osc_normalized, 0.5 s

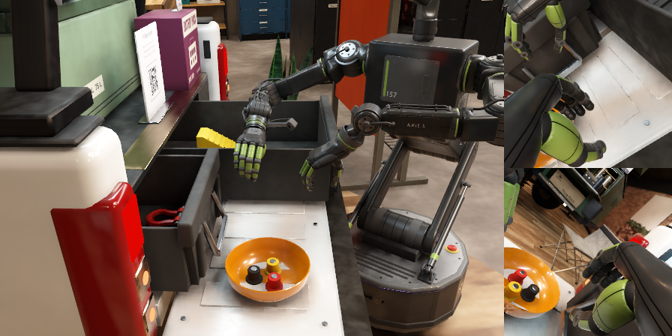R 600 -209 185, 51 21 -83, 68 49 55, 44, tips 15 17 124, 21 76 125, 4 76 125, -12 77 122, -27 79 109. L 482 -67 158, -10 -2 -99, -48 87 3, 44, tips 15 -17 125, 21 -76 126, 4 -77 126, -12 -77 122, -28 -79 109. Camera 1388 430 721, -69 -56 -45, -62 78 -3

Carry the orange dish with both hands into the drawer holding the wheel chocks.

[0.233, 0.214, -0.328, -0.183, 0.400, 0.301, 0.08, 0.000, 0.000, 0.000, 0.000, 0.000, 0.000, 0.000, 0.000, 0.000, 0.000, 0.000, 0.000, 0.000, 0.000, 0.000, 0.429, 0.151, -0.248, 0.005, -0.083, 0.099, 0.08, 0.000, 0.000, 0.000, 0.000, 0.000, 0.000, 0.000, 0.000, 0.000, 0.000, 0.000, 0.000, 0.000, 0.000, 0.000]
